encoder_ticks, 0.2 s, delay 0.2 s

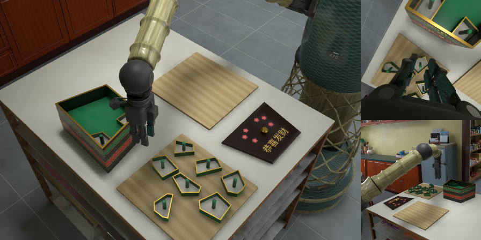R joints 122 30 43 68 -53 -77 98, 924 -313 175, 0 0 -100, -97 -24 0, 28. Torso joints 567. Base. Camera 1444 212 1049, -54 -40 -74, -60 80 0
3439,2390,2535,2825,1449,1177,3161,28,567,0,0,2048

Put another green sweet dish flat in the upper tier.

3446,2368,2576,2901,1432,1189,3066,28,567,0,0,2048
